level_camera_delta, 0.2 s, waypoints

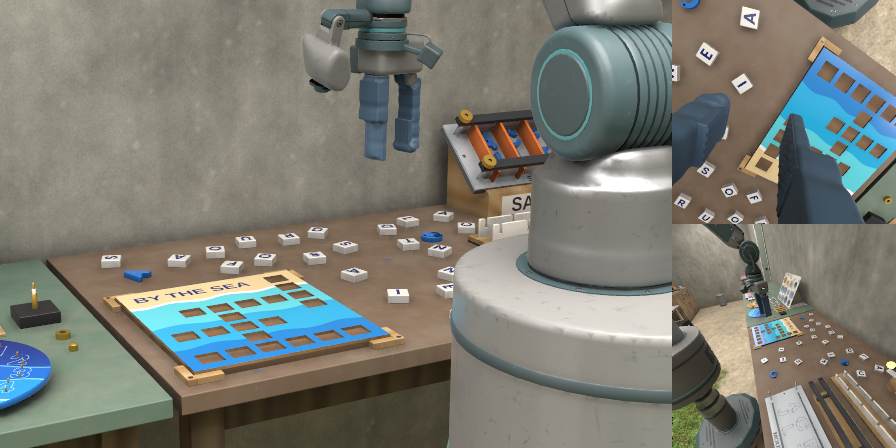R 57 293 1464, -2 100 -2, -73 -3 -69, 43. Base. Camera 528, 0 26 97, 100 0 0

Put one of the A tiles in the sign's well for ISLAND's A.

R546506491494496505493 B500500500
